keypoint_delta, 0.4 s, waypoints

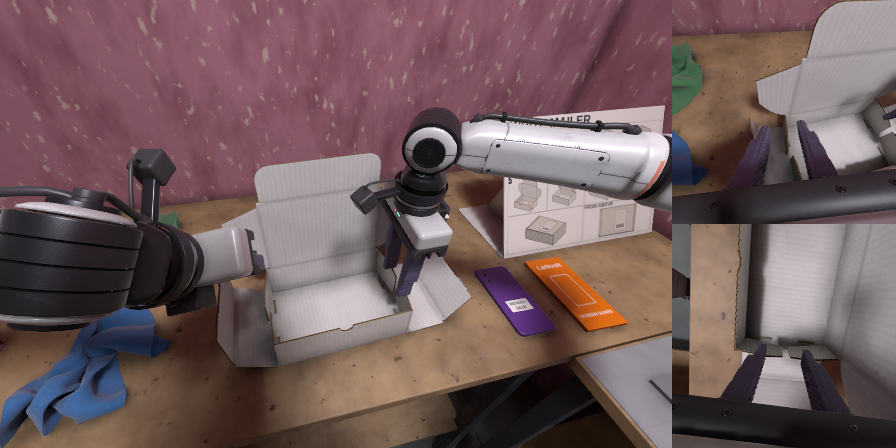R 109 397 325, -1 100 4, -23 -4 97, 50. L -140 318 278, 6 76 65, 97 -19 13, 39. Base. Head -6 40. Camera 473, 0 65 76, 100 0 0

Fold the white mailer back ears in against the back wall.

R500510502503497486501503494 L435507504551479492552511493 B500500500 E499500
